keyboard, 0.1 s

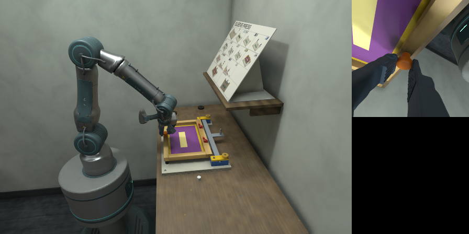R -105 599 936, -17 87 47, -95 -2 -32, 25. Base. Camera 1491, -3 48 88, 100 6 0

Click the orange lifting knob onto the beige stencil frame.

> f2 x11
